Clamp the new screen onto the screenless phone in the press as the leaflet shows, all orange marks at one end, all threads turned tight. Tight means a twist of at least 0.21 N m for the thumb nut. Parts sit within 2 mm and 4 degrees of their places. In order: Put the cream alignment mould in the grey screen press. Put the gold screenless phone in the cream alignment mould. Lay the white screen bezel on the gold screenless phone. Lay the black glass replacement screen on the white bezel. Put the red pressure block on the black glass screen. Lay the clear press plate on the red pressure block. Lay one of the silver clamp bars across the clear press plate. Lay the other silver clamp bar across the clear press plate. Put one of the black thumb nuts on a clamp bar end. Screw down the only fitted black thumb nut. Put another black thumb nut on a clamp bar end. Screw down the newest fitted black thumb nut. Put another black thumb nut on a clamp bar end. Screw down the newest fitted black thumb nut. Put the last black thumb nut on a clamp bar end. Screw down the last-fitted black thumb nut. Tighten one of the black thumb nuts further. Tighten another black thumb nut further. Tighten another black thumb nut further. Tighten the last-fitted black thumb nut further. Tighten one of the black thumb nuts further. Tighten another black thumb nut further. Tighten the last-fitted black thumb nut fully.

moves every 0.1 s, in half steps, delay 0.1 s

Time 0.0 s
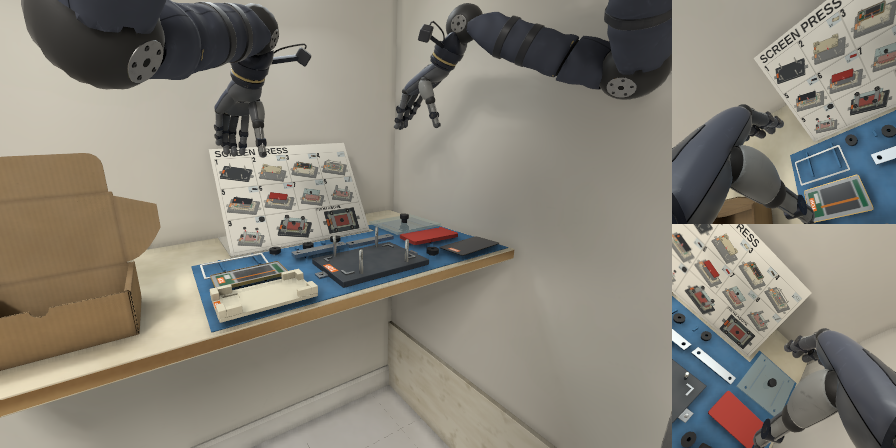C516 R545495465500600500440500580096t515488623i521606624m504606625r487607622l472604602e621477403 L451507426500600500561500421096t515512623i521394624m504394625r487393622l472396602e447476330

hold
B500500504
B500500516
B500500532
R496500499 L495500497 B500500546
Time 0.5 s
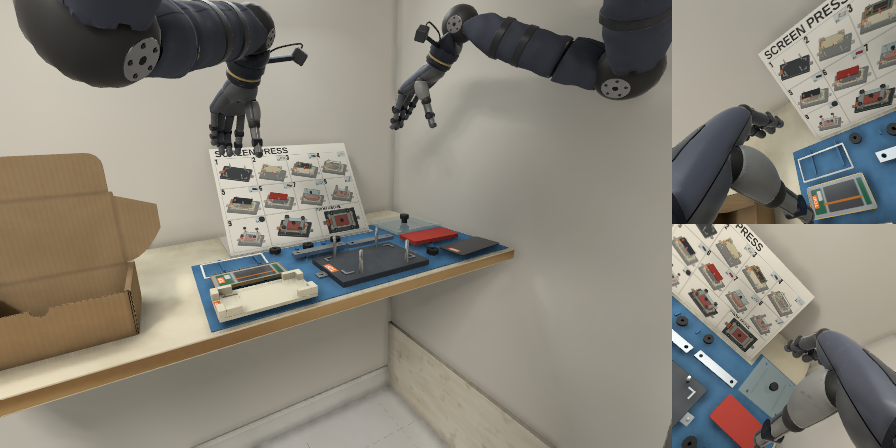C516 R539495465500600500436500577096t515488623i521606624m504606625r487607622l472604602e617477407 L447507422500600500565500424096t515512623i521394624m504394625r487393622l472396602e447476325

R492498497 B500500557
B500500565
B500500569
L499500497 B500500570
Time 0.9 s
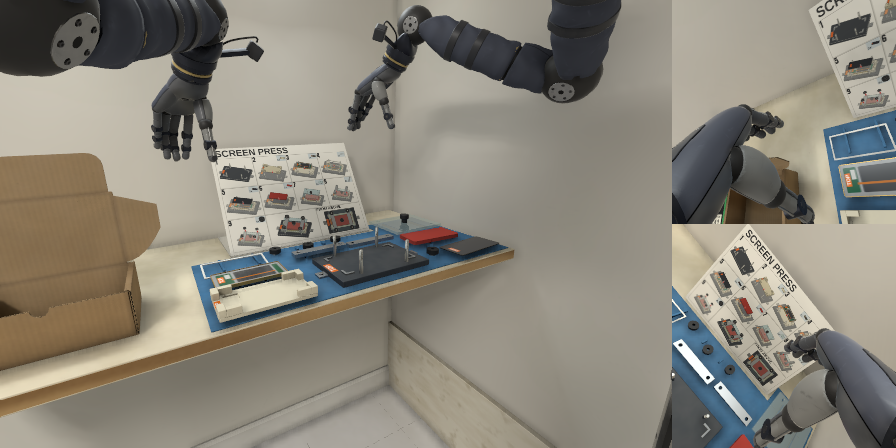C516 R509495460500600500422500563096t515488623i521606624m504606625r487607622l472604602e597477418 L427507400500600500578500437096t515512623i521394624m504394625r487393622l472396602e446476305

B500500567
B500500560
L502500501 B500500551
B500500539
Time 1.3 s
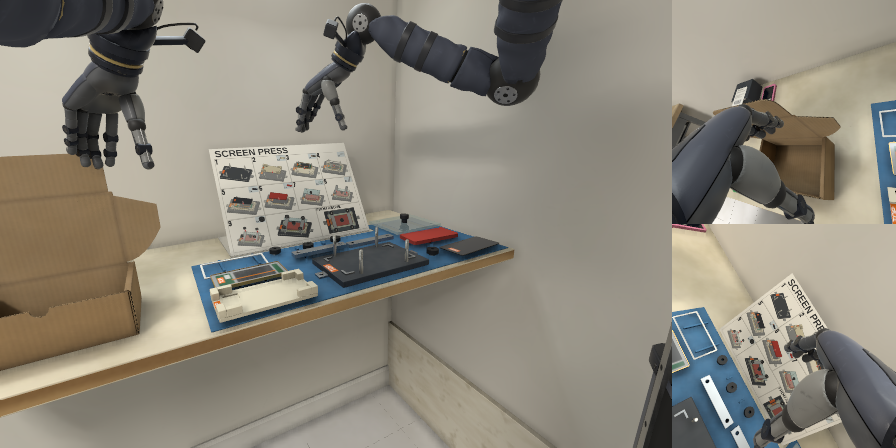C516 R482495450500600500412500548096t515488623i521606624m504606625r487607622l472604602e576477426 L413507375500600500588500453096t515512623i521394624m504394625r487393622l472396602e449476286

L503498502 B500500524
R503500502 L502498504
R505500503 L504498505
hold
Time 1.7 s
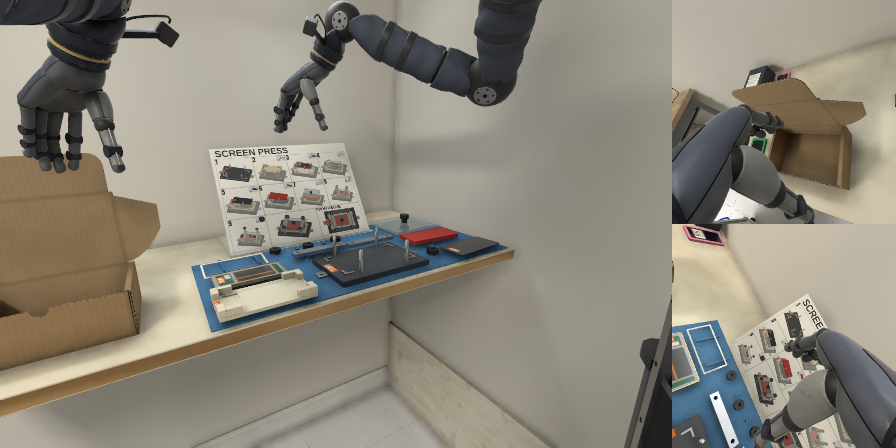C516 R476495447500600500410500544096t515488623i521606624m504606625r487607622l472604602e572477427 L410507370500600500590500457096t515512623i521394624m504394625r487393622l472396602e451476282

R502500501
hold
hold
hold
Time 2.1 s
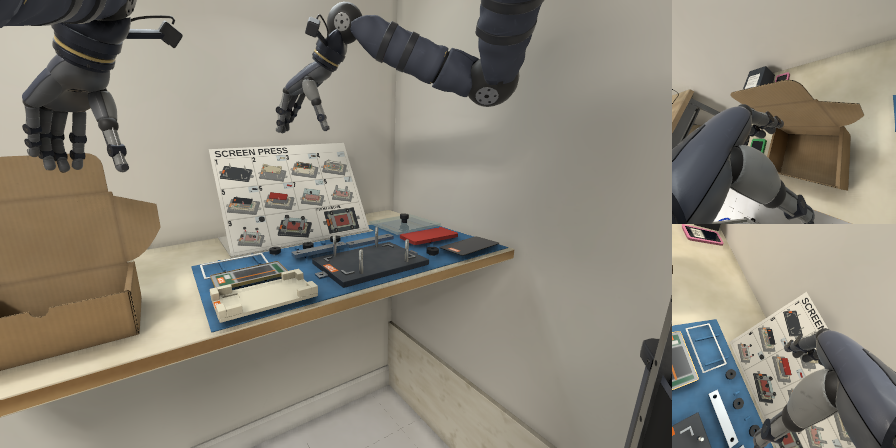C516 R477495448500600500410500544096t515488623i521606624m504606625r487607622l472604602e572477427 L411507370500600500590500457096t515512623i521394624m504394625r487393622l472396602e451476282

Rr500498500
Ri501500500m501500500r500475500l501490505
Ri502500500m502500500r501445484l504460505
Ri502500500r502441458l507438483
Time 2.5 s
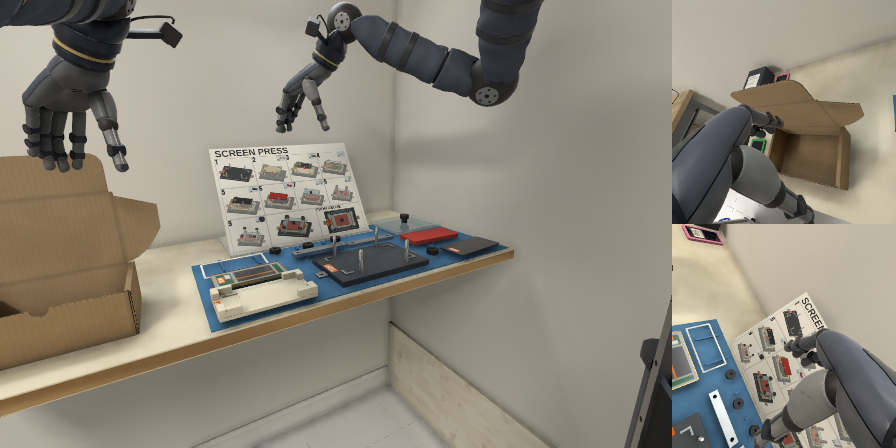C516 R477495448500600500410500544096t515488623i522605624m505606625r488577620l473589609e572477427 L411507371500600500590500457096t515512623i521394624m504394625r487393622l472396602e451476282

Rr502463446l506449456
Rr501488463l503477457
Rl500498474
Rr500501497l500500494
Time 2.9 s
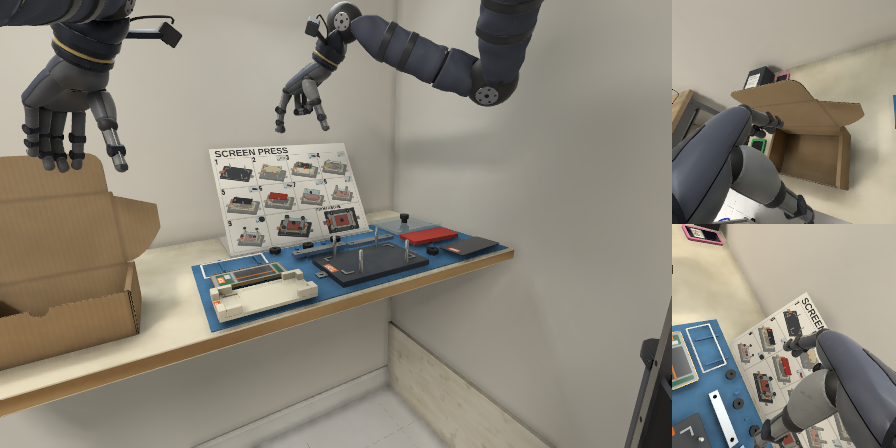C516 R477495448500600500410500544096t515488623i523606624m506606625r490540567l478538563e572477427 L411507370500600500590500457096t515512623i521394624m504394625r487393622l472396602e451476282

Rr501501499l501500498
Rl501500498e510482514
Rl501500498e517466528
Rl500500499e517466528
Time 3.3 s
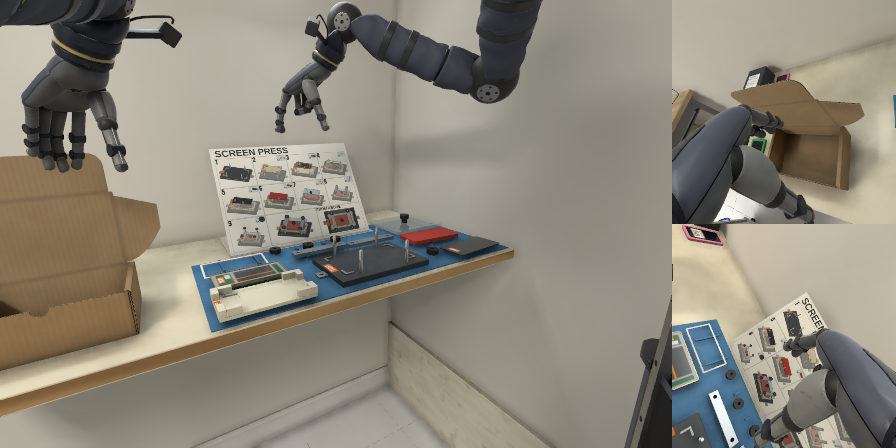C516 R477495448500600500410500544096t515488623i523606624m506606625r491541567l479538560e574473430 L411507370500600500590500457096t515512623i521394624m504394625r487393622l472396602e451476282

Rl500501499
hold
hold
R494516474500508500500
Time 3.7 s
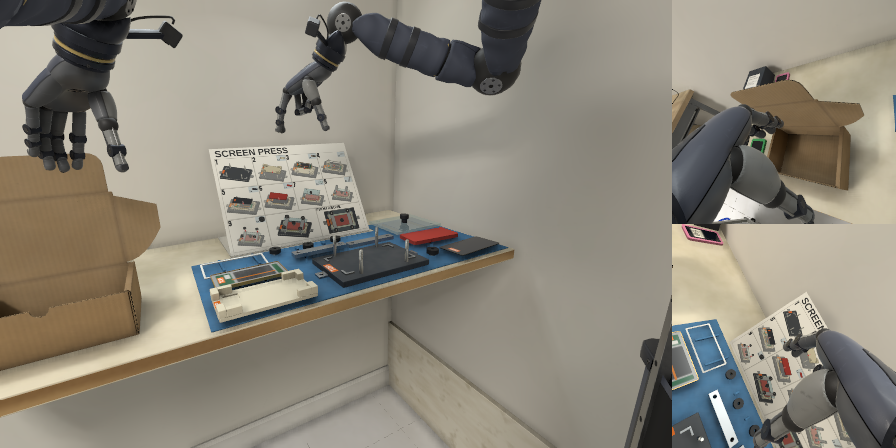C516 R477495448500600500410500544096t515488623i523606624m506606625r491541567l479539559e575471431 L411507370500600500590500457096t515512623i521394624m504394625r487393622l472396602e451476282

R486534449500516500500
R481548432500520500500
R478552422502524501500
R478556418502526501500
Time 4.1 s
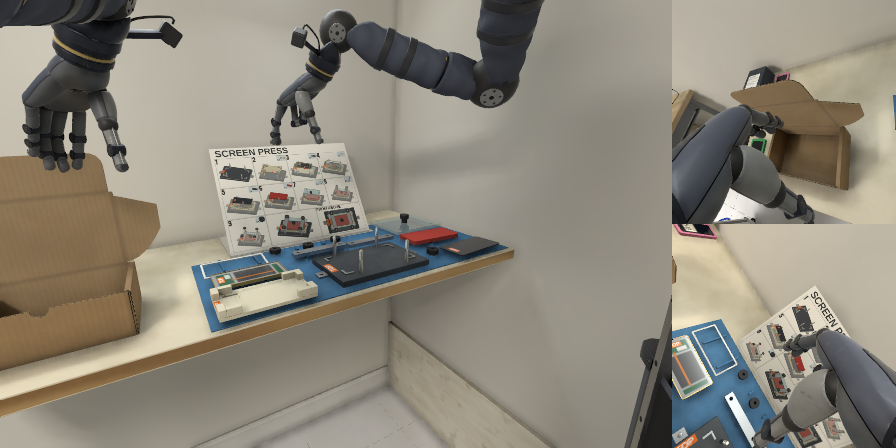C516 R473505434500600500418500557096t515488623i523606624m506606625r491541567l479539559e570481423 L411507370500600500590500457096t515512623i521394624m504394625r487393622l472396602e451476282

R477556419500526500500
R477556419500524500500
R477556419502524501500
R477556419502526501500
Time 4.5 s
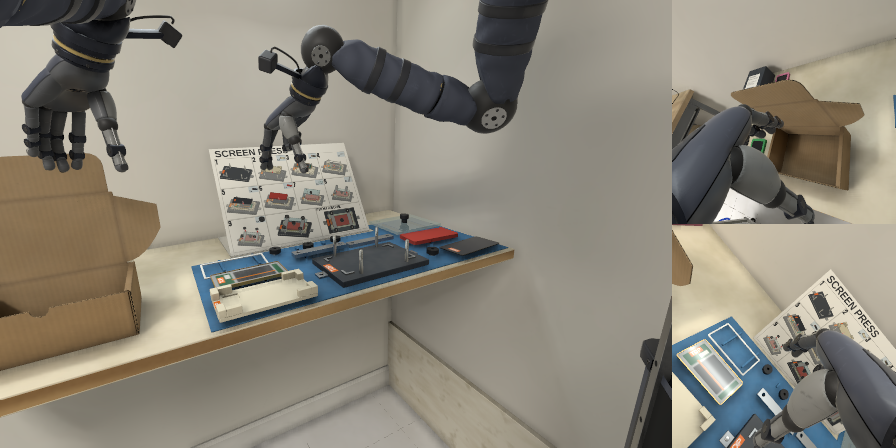C516 R468517416499600500430499572096t515488623i523606624m506606625r491541567l479539559e563492407 L411507370500600500590500457096t515512623i521394624m504394625r487393622l472396602e451476282

R477556419501526498500
R477558419500524500500e466526429
R480564423502522501500e473520433
R483574436500520500500e475512454
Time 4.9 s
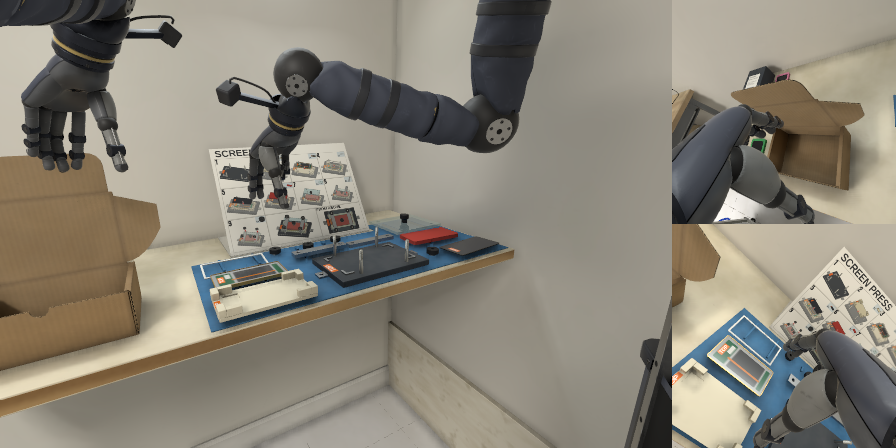C516 R463531399499600501445499583096t515488623i523606624m506606625r491541567l479539559e556498391 L411507370500600500590500457096t515512623i521394624m504394625r487393622l472396602e451476282

R486582449500516500500e476504482
R491590470500510500500e481496507
R496594485500504500500e488498507
R499582494e494500498
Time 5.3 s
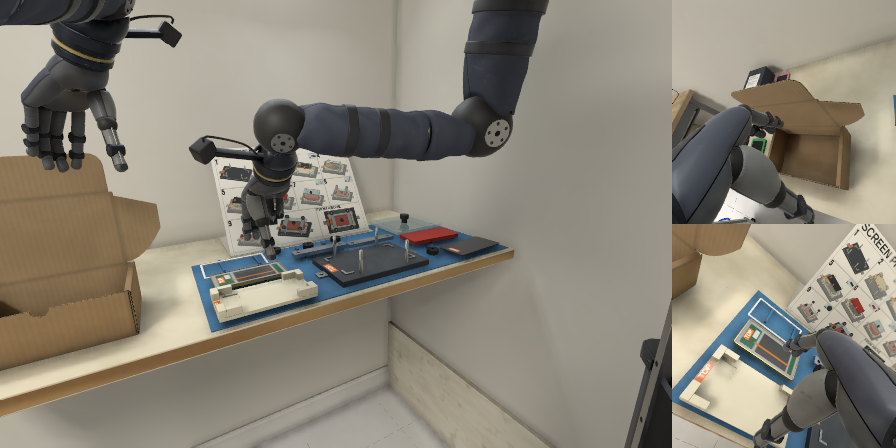C516 R461550391500600502452498588096t515488623i523606624m506606625r491541567l479539559e552498389 L411507370500600500590500457096t515512623i521394624m504394625r487393622l472396602e451476282

R501564498
R500534500
hold
hold
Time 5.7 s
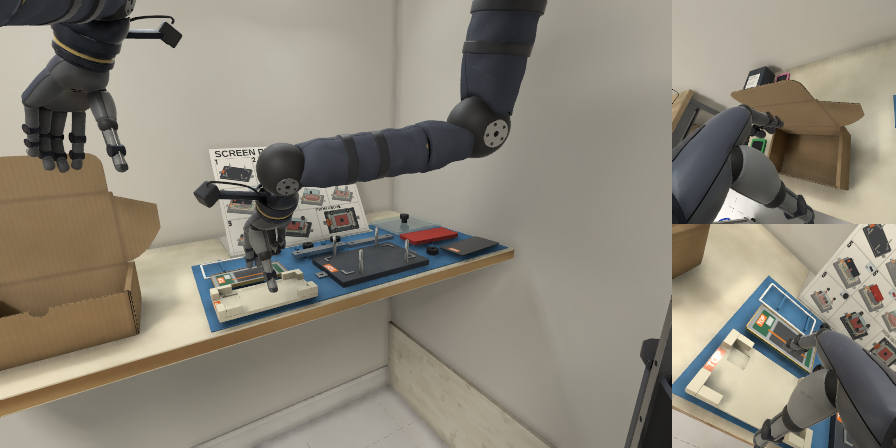C516 R461559391499600502452498588096t515488623i523606624m506606625r491541567l479539559e551498388 L411507370500600500590500457096t515512623i521394624m504394625r487393622l472396602e451476282

hold
R502500501
Re491494528
Re481484553
Re474480560
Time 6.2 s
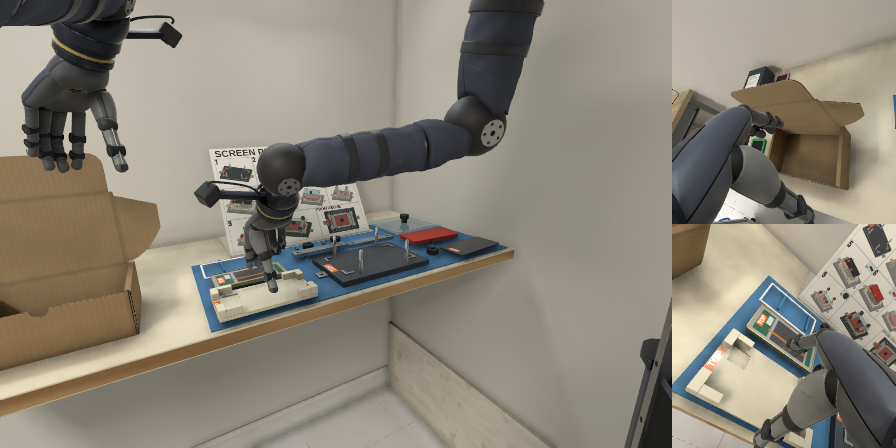C516 R461559391499600502452498588096t515488623i523606624m506606625r491541566l479539559e549497394 L411506370500600500590500457096t515512623i521394624m504394625r487393622l472396602e451476282

Re472478556
Re471476553
Re468474551
Re466472547
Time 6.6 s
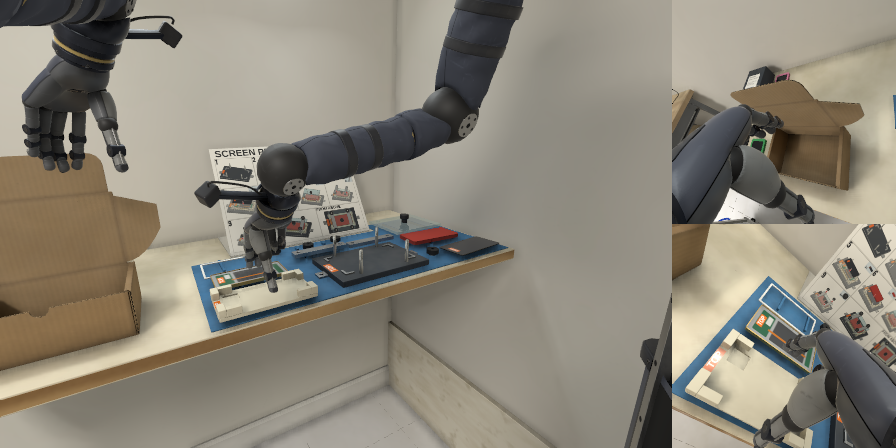C516 R461559391499600502452498588096t515488623i523606624m506606625r491541567l479539559e543492405 L411507370500600500590500457096t515512623i521394624m504394625r487393622l472396602e451476282

Re469472539
R500500500
hold
hold
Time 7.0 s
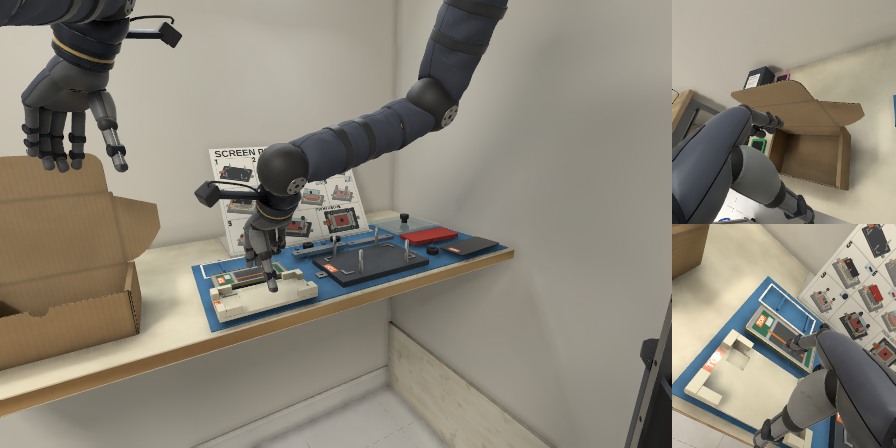C516 R461559391499600502452498588096t515488623i523606624m506606625r491541567l479539559e539488410 L411507370500600500590500457096t515512623i521394624m504394625r487393622l472396602e451476282

hold
R500524500500502500500
R500548500
R501546498
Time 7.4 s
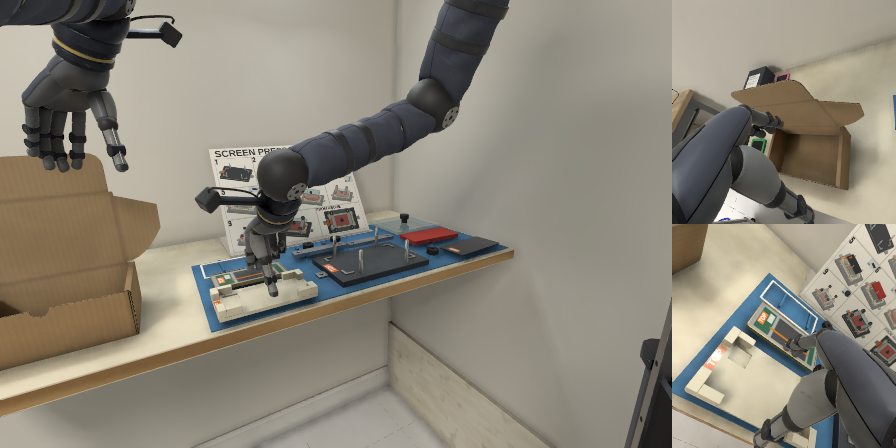C516 R461564391500600501453499588096t515488623i523606624m506606625r491541567l479539559e538489408 L411507370500600500590500457096t515512623i521394624m504394625r487393622l472396602e451476282

R499534497e492502490
R500518500
hold
hold
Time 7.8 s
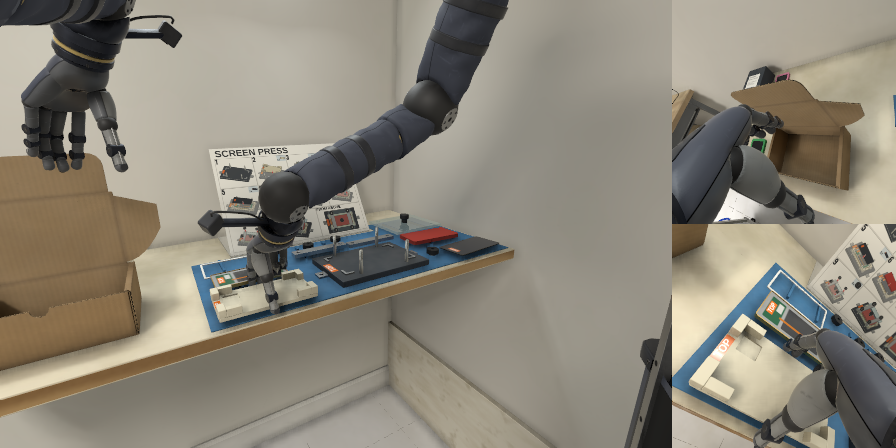C516 R461569391499600502453498588096t515488623i523606624m506606625r491541567l479539559e537490407 L411507370500600500590500457096t515512623i521394624m504394625r487393622l472396602e451476282

Rt500504501i500493501m500496500
R500500500i500492501m500495500
Rt500504501i501493501m500495500
R500500500t500507500i501500500m500495500
Rt500503500m500495500
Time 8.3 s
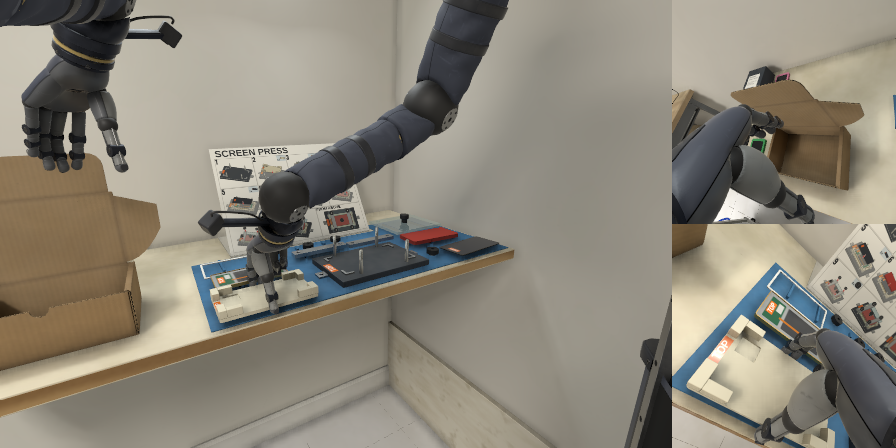C516 R461569391499600501453498588092t515492624i524599625m506600625r491541567l479539559e537490407 L411507370500600500590500457096t515512623i521394624m504394625r487393622l472396602e451476282

Rt500501500i500501500m500495500
Rt500506502i499495501m500497500r499500499
Rt500517503i499491502m500494501r499500497l500500498
Rt500525503i499488502m500490501
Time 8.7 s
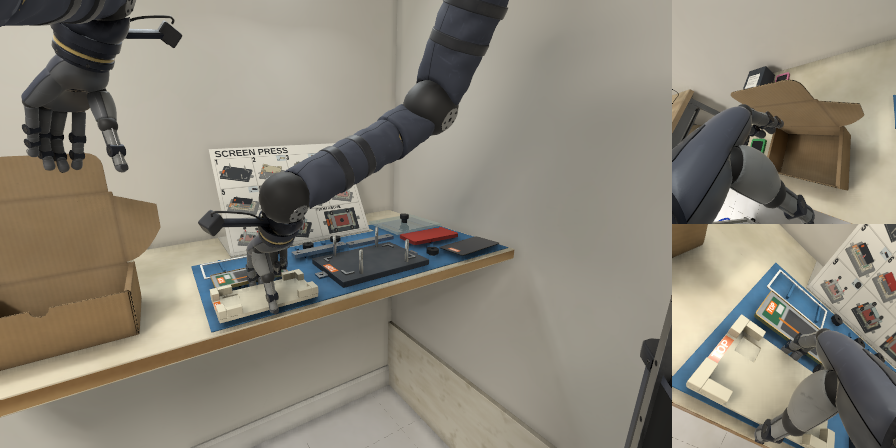C516 R461569391499600501453498588090t515493624i524599626m506599625r490541565l479539559e537490407 L411507370500600500590500457096t515512623i521394624m504394625r487393622l472396602e451476282

Rt500526502m500489500r500500497l501500497
Ri500488502r500500497
Rl501501498
Rr500500497l500500498
Ri499488501l500500498
hold
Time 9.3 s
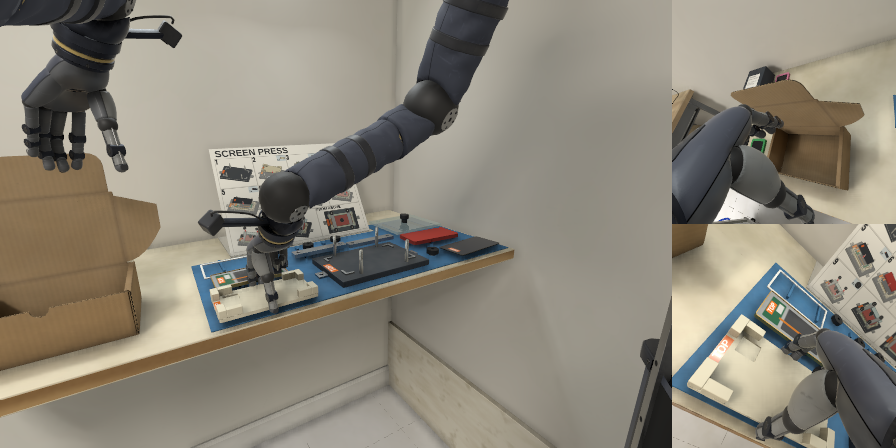C516 R461569391499600501453498588089t515495625i524598626m506599625r490540560l479540554e537490407 L411507370500600500590500457096t515512623i521394624m504394625r487393622l472396602e451476282

R500494500t500524502r500501497l500501498
R502468501
R507438504
R524420518r500501498l500501498
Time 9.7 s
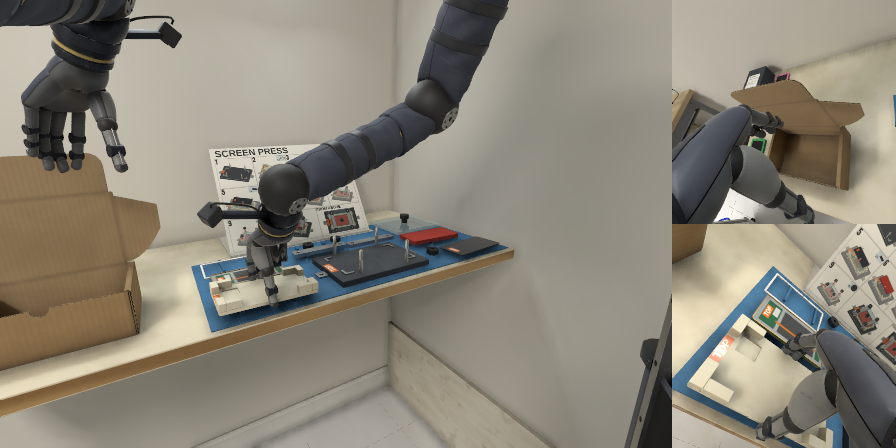C516 R462562391499600502453498588089t515495625i524598625m506599625r490541558l478541552e539489410 L410507370500600500590500457096t515512623i521394624m504394625r487393622l472396602e451476282

R542420534e544474559
R564446548e558468564
R578474560t501524502r500502499e572464561
R584492564e578458556
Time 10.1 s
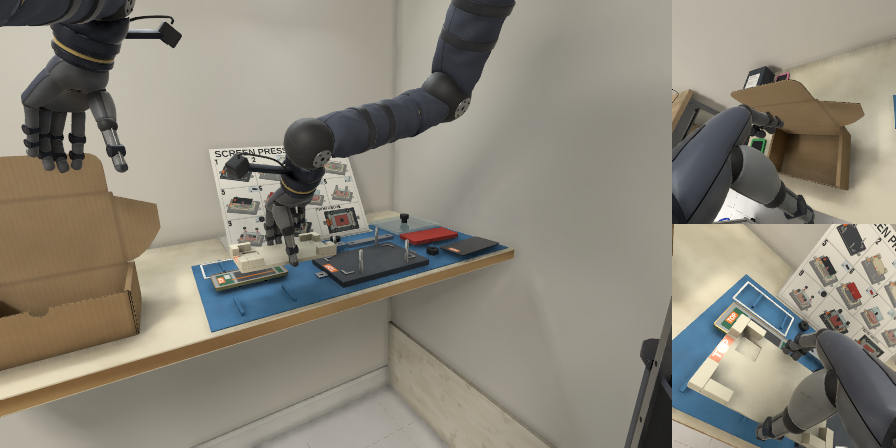C516 R475550401499600502453498588089t515495625i524598625m506599625r490542556l478542551e552482423 L411507370500600500590500457096t515512623i521394624m504394625r487393622l472396602e451476282

R584496564e579454551
R584498564e575448546
R584500564e572442544
R584500564e568436539
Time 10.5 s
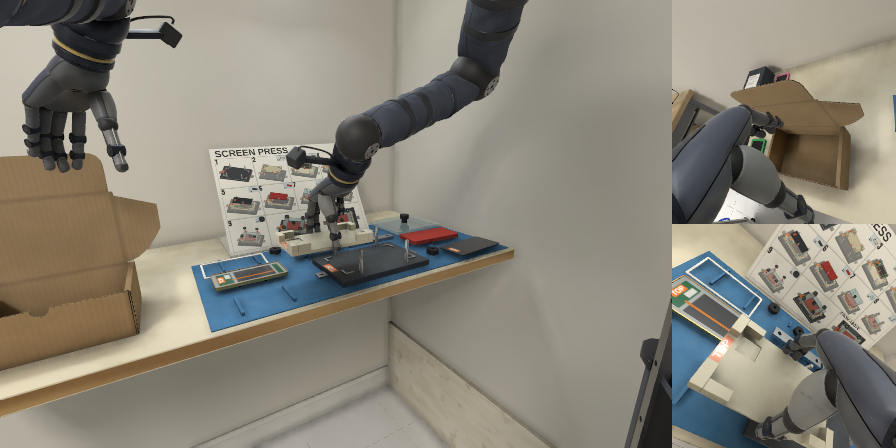C516 R493550416499600502453498588089t515495625i524598625m506599625r490543556l478542551e569471433 L411507370500600500590500457096t515512623i521394624m504394625r487393622l472396602e451476282

R584502564e561434534
R583508563
R576522556
R547548537
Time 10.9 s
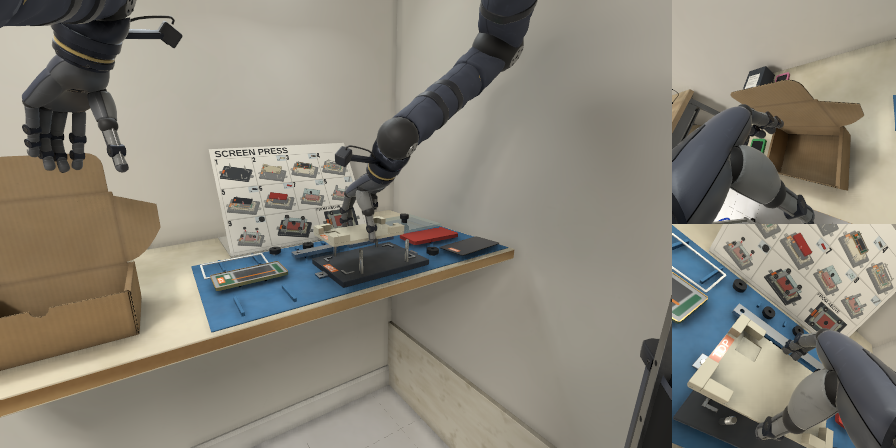C516 R511552430499600502453498588089t515495625i524598625m506599625r490543556l478542551e581458439 L411507370500600500590500457096t515512623i521394624m504394625r487393622l472396602e451476282

R519570515
R503560502
R501536498
R501514498
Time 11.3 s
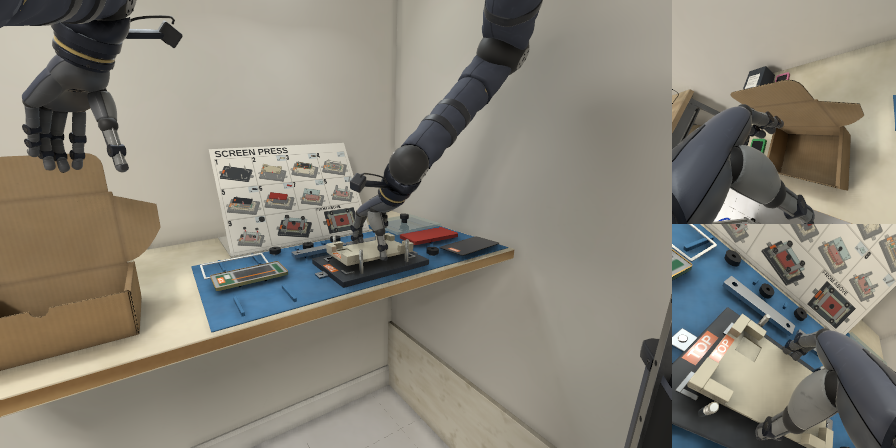C516 R513564432499600501453498588089t515495625i524598625m506599625r490543556l478542551e580463436 L411507370500600500590500457096t515512623i521394624m504394625r487393622l472396602e451476282

hold
hold
hold
R497502501499500497500
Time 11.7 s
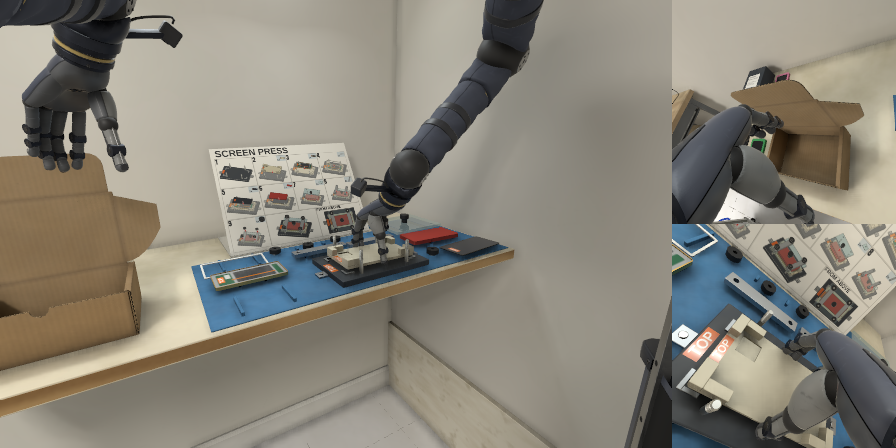C516 R514565432499600502453498588089t515495625i524598625m506599625r490543556l478542551e580464436 L411507370500600500590500457096t515512623i521394624m504394625r487393622l472396602e451476282

R497504501499500494500
R498504499
R500504500
hold
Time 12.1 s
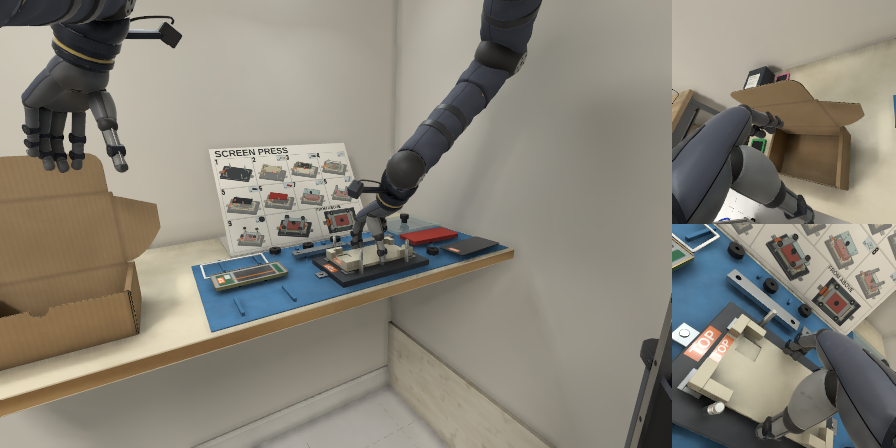C516 R513566432502600501453500588089t515495625i524598625m506599625r490543556l478542551e579464435 L411507370500600500590500457096t515512623i521394624m504394625r487393622l472396602e451476282

R500502500
hold
R501500498
hold
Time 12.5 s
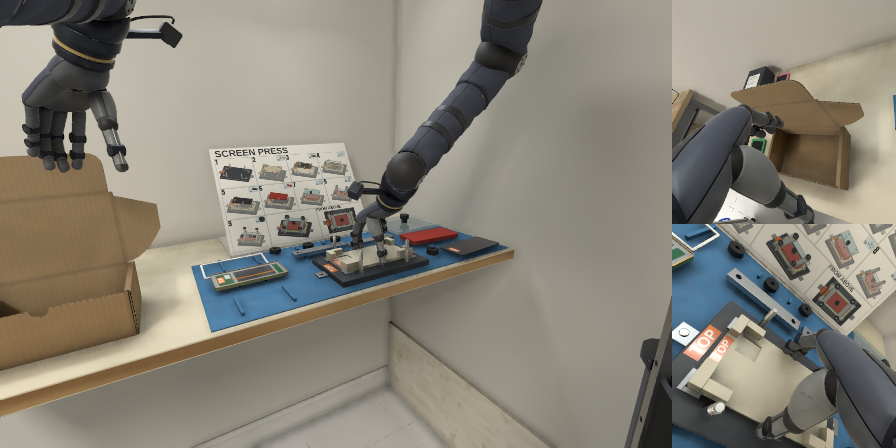C516 R513566432502600501453500588089t515495625i524598625m506599625r490543556l478542551e579465435 L411507370500600500590500457096t515512623i521394624m504394625r487393622l472396602e451476282

hold
Rt501517502i500491502m500491501
Rt500506501i500497501m500497500
Rt500499500i500501500m500501500
R500502500t500498500i500502500m500502500
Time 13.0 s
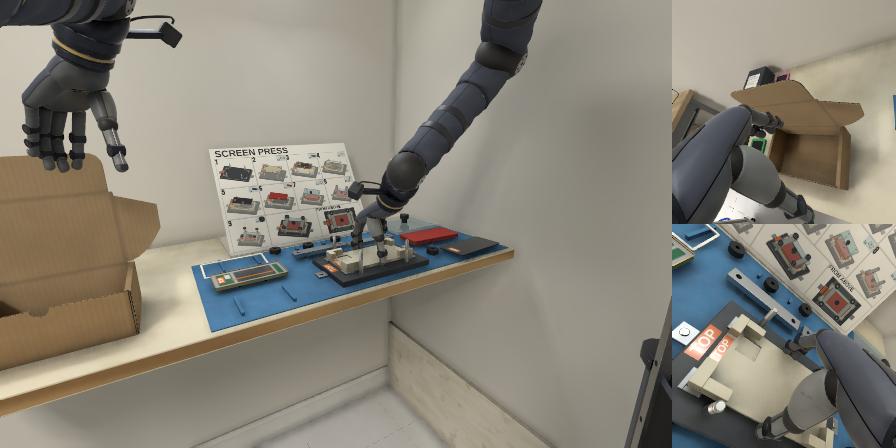C516 R513566432502600501453500588091t515494624i524600625m506600625r490543556l478542551e579465435 L411507370500600500590500457096t515512623i521394624m504394625r487393622l472396602e451476282

Rt500497500i500503500m500503500
Rt500497499i500504499m500505500
Rt500496499i500504499m500507500r500498504l500499504
Rm500506500l500499503
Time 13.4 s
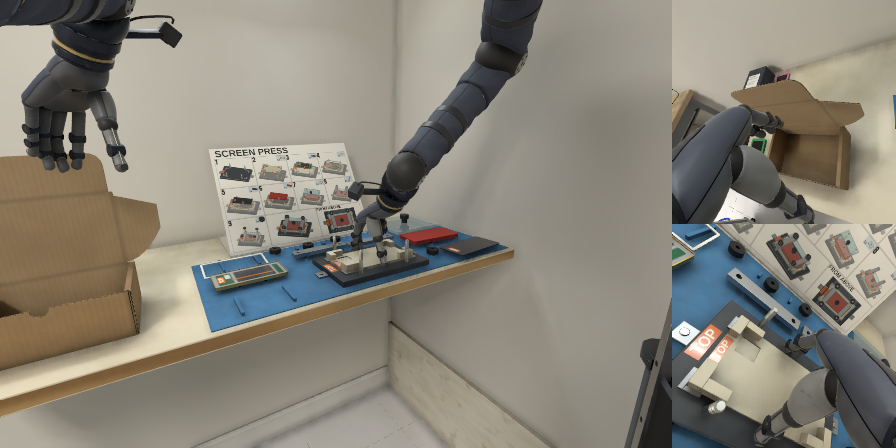C516 R513566431502600501453500588096t515490623i524604625m506604625r490543557l478541552e579465435 L411507370500600500590500457096t515512623i521394624m504394625r487393622l472396602e451476282

Rm500505500r500498507l501498505
R500500500r500499504l500500503
Rr500500504l500500503
Rm501500500r500500502l500500503
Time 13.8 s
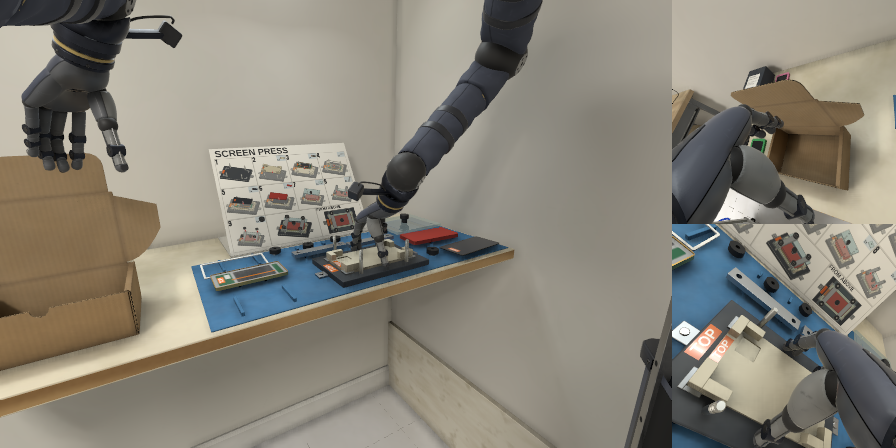C516 R513567431502600501453500588096t515488623i524606624m506609625r490541563l478540557e579465435 L411507370500600500590500457096t515512623i521394624m504394625r487393622l472396602e451476282

Rm501499500r500500502l500500502
Rr500500502l501500501
Rm500498500l501500501
R500494500t500504501i500493501m500494500r500499501l501499501
R500468500m500493500
R496438499i500494501e506462523
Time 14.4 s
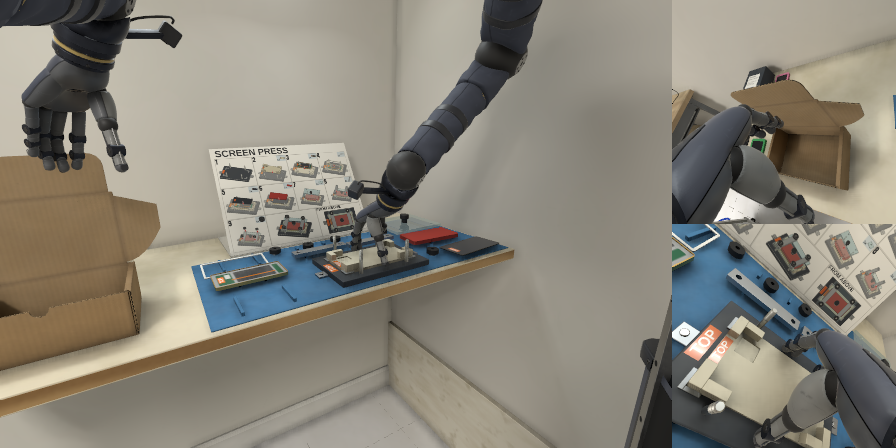C516 R513564432502600501453500588095t515491624i524600625m507603625r490540566l479539559e580463436 L411507370500600500590500457096t515512623i521394624m504394625r487393622l472396602e451476282

R477424494t500505500m500495500e498462525
R456430487t500506501i500498500m500498500
R429458481t500515503i499493501m500494501r500501498l500500498
R405486476499500502500t500505501i500499500m500497500r499500500l500501500
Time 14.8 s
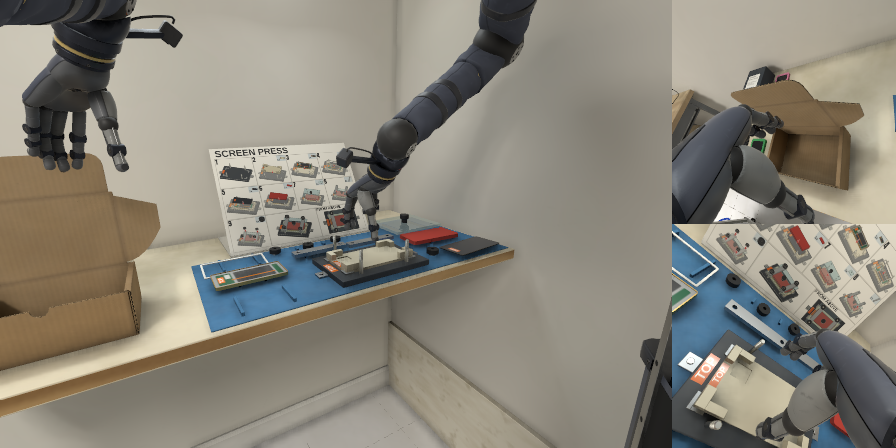C516 R504550429502600501453500588083t515499625i524596626m507599625r490540566l479539559e577460439 L411506370500600500590500457096t515512623i521394624m504394625r487393622l472396602e451476282

R394498474t500510501i500497501m500494500r500500498l500500499
R395500473t500495499i500502500m500499500r500500501l500500501
R395500473t500493498i500503499m500502500e419546474
R395498473502500501500i500503499e415538472
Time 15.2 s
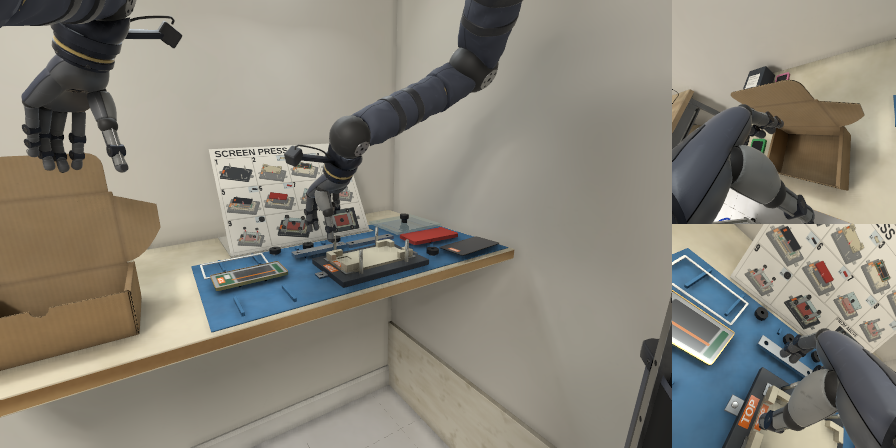C516 R481550423501600501453500588080t515500625i523596626m507595626r490540565l479539559e561472433 L411507370500600500590500457096t515512623i521394624m504394625r487393622l472396602e451476282

R397498474t500496499e416534467
R397502474501500503500e417530463
R398510472e415526457
R406522475e417522451
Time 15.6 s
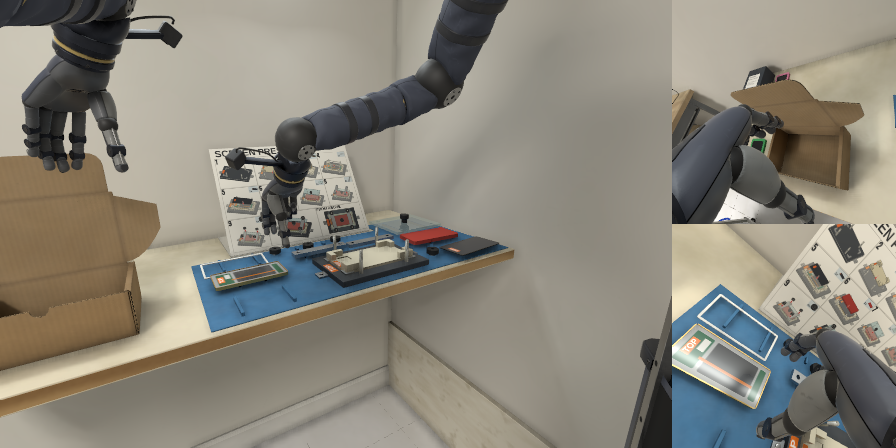C516 R458551417500600501453499588086t515496624i524597626m507597625r490540566l479539559e542479425 L411507370500600500590500457096t515512623i521394624m504394625r487393622l472396602e451476282

R432542483e438520453
R461556490e459516460
R485538494
R498512499
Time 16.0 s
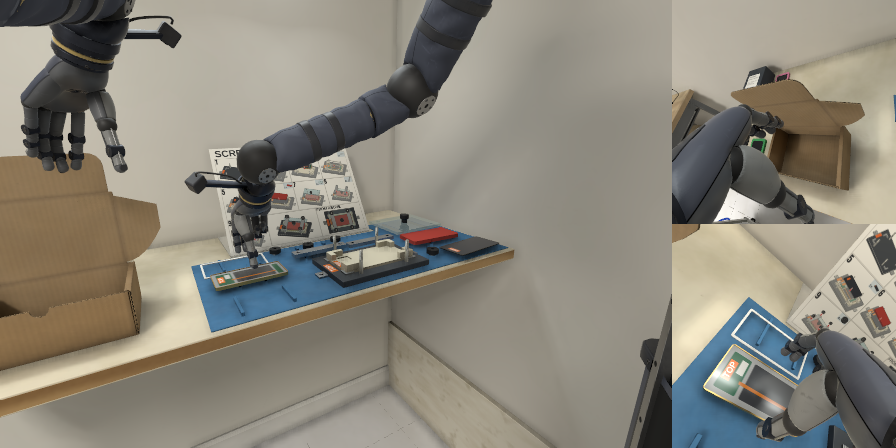C516 R447560414500600501453499588086t515496624i524597626m507597625r490540566l479539559e531482416 L410507370500600500590500457096t515512623i521394624m504394625r487393622l472396602e451476282

hold
hold
R500522500
R501544498502498501500
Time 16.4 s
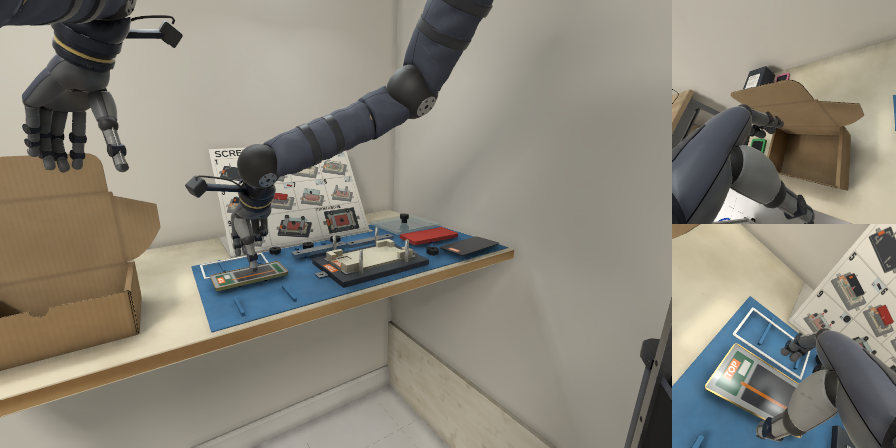C516 R448562415500600501453499588086t515496624i524597626m507597625r490540566l479539559e531482415 L411507370500600500590500457096t515512623i521394624m504394625r487393622l472396602e451476282

R501544498
R500532500
R502516501
hold
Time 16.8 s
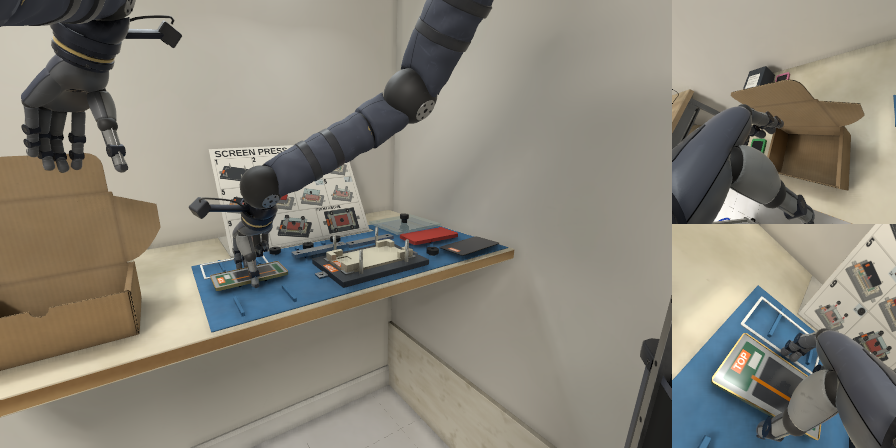C516 R448569414499600502452498588086t515496624i524597626m507597625r490540566l479539559e530484412 L411507370500600500590500457096t515512623i521394624m504394625r487393622l472396602e451476282

R501500498
hold
R500500500
hold
Rt500505500i500495500m500495500
hold
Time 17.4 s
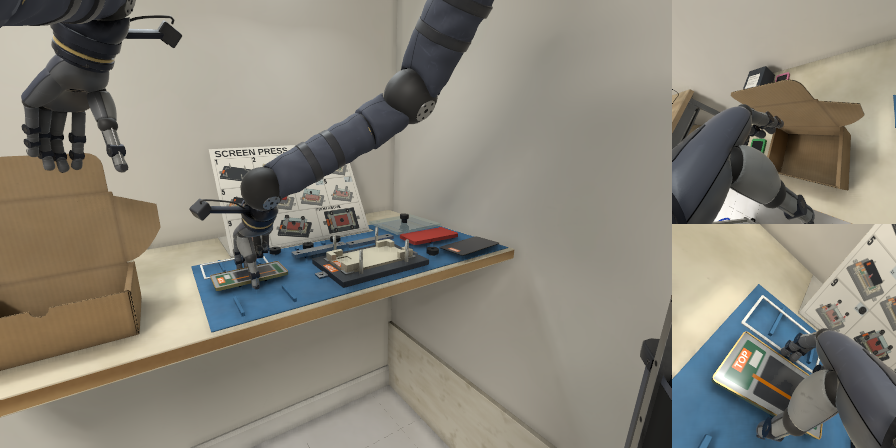C516 R448569414499600502452498588084t515498624i524596626m507596625r490540566l479539559e530484412 L411507370500600500590500457096t515512623i521394624m504394625r487393622l472396602e451476282

Rt500505500i500496500m500495500
Rt500505500i500496500m500495500
Rt500505500i500496500m500495500
Rt500505500i500496500m500495500
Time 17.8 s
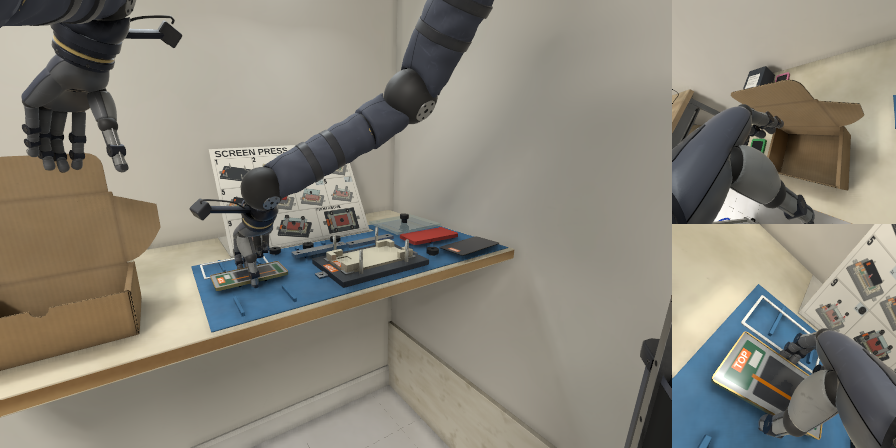C516 R448569414499600502452498588070t515505624i524590625m507590625r490540566l479539559e530484412 L411507370500600500590500457096t515512623i521394624m504394625r487393622l472396602e451476282

Rt500501500i500501500m499500500
Rt500506500i500497500m500497500r500500499
Rt500514500i500493500m500493499r500500497l500500497
Rt501520499i499490500m500490499l501500497
Rr500500497
Rt501520499i499490500m500489499r500500497l501501498
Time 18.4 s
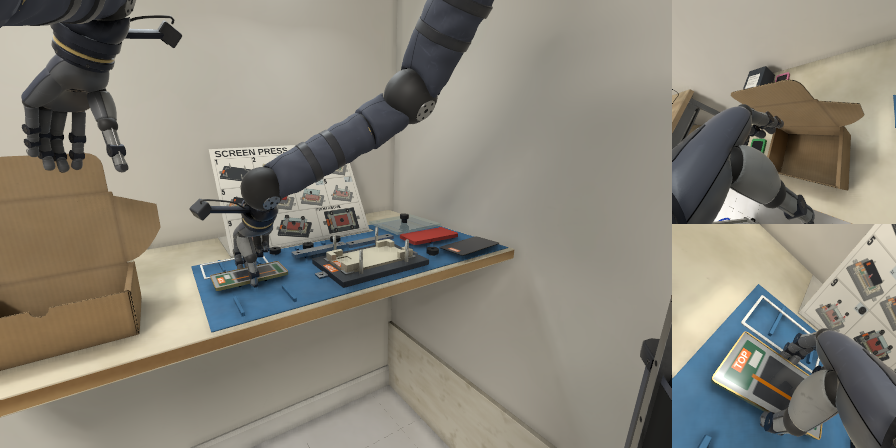C516 R448569414499600502452498588067t515507625i523589625m506589625r490540562l479540556e530484412 L411507370500600500590500457096t515512623i521394624m504394625r487393622l472396602e451476282

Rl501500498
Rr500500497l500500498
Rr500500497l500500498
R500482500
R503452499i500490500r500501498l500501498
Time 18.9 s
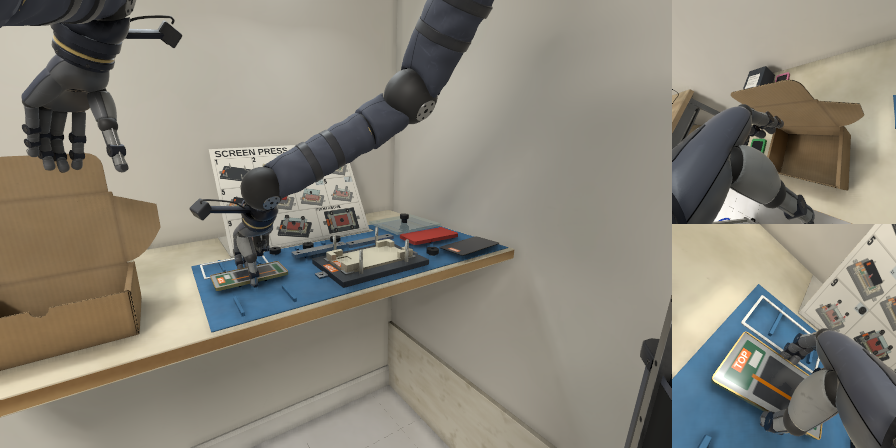C516 R448568414499600502452498588067t515507625i523588625m507588625r490540559l479540553e530484412 L411507370500600500590500457096t515512623i521394624m504394625r487393622l472396602e451476282

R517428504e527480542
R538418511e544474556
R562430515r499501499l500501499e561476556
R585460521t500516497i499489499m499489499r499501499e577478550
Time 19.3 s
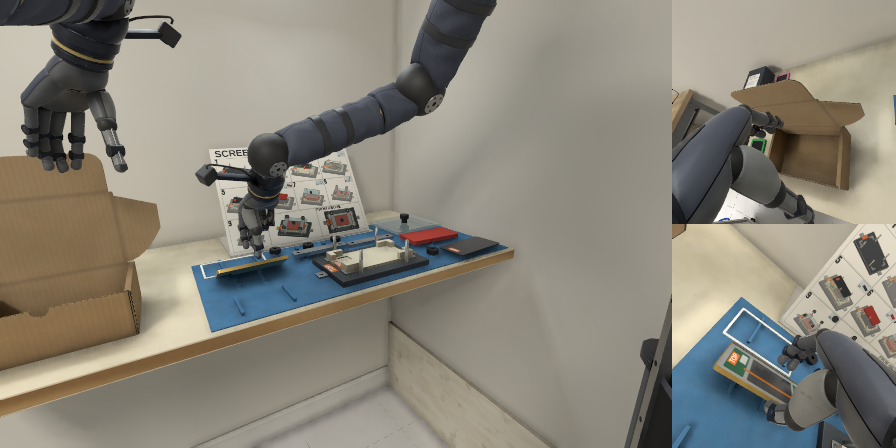C516 R456552416499600502452498588040t516524624i523579625m507579624r490541557l479541552e540479423 L411507370500600500590500457096t515512623i521394624m504394625r487393622l472396602e451476282

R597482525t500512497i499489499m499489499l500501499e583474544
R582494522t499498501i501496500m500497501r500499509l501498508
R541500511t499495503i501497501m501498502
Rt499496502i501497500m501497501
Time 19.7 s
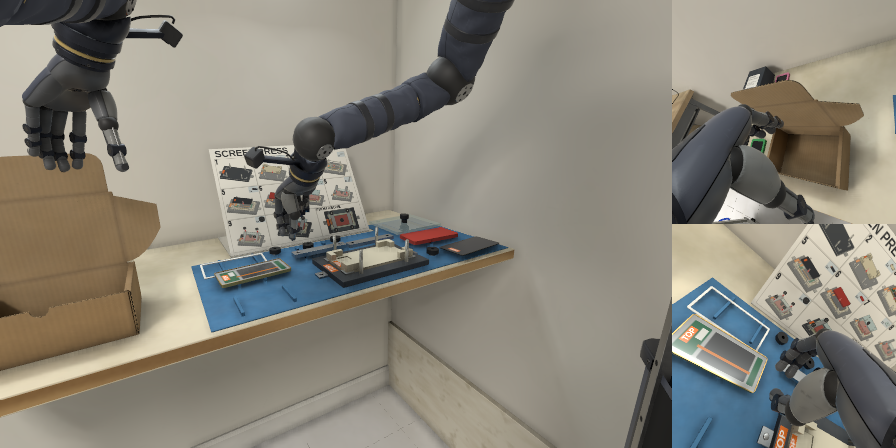C516 R472550421499600502452498588028t515528624i524571625m506571625r490540564l479539558e553475430 L411506371500600500590500457096t515512623i521394624m504394625r487393622l472396602e451476282

Rt500502500i500496500
R498500499500500500500t500505500i500495500m500495500
R500486500t500490500i500507500m500508500
R502458501498500499500t500480500i500517500m500517500
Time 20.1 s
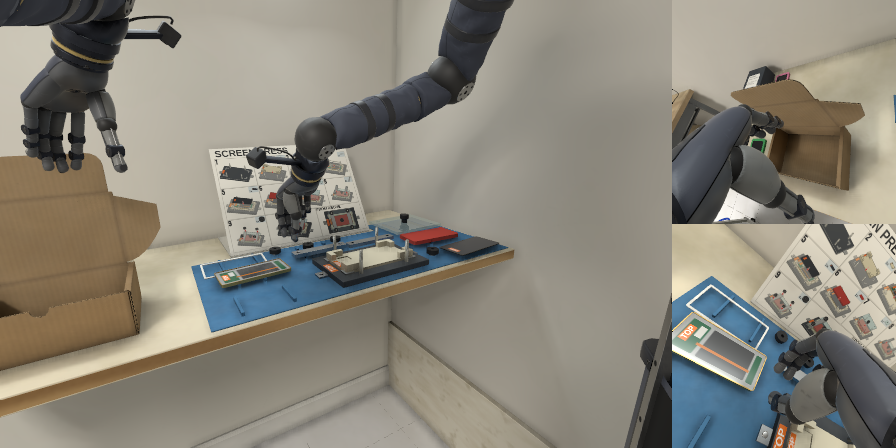C516 R471549420499600502452498588024t515529624i524568625m507568625r490541566l479539559e554475430 L410507370500600500590500457096t515512623i521394624m504394625r487393622l472396602e451476282

R502438501t500473500i500524500m500524500
R500436500497500498500t500476500i500523500m500522500
R498450499t500484500i500514500
R498474499
